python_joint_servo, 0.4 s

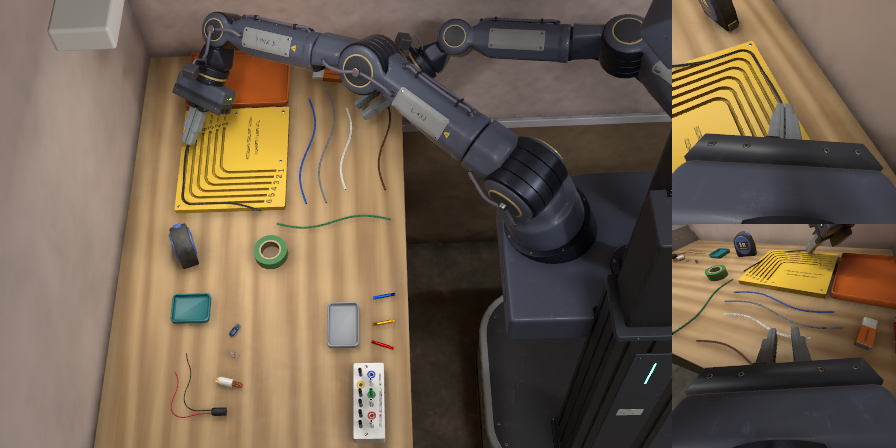R joints -34 101 67 44 -31 40 117, 317 483 893, -37 82 -44, 91 41 0, 20. L joints 47 63 -46 23 -15 79 -87, 269 830 882, -60 40 -69, 53 85 3, 1. Torso joints 460. Camera -838 413 2368, 52 7 -85, 1 -100 -8
right.servo_j([-0.585, 1.757, 1.163, 0.771, -0.542, 0.698, 2.035])
right.gripper.move(0.020)
left.servo_j([0.820, 1.095, -0.803, 0.402, -0.264, 1.384, -1.524])
left.gripper.move(0.001)
torso.move(0.460)

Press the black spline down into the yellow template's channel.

left.servo_j([0.813, 1.107, -0.808, 0.382, -0.270, 1.386, -1.501])
left.gripper.move(0.000)
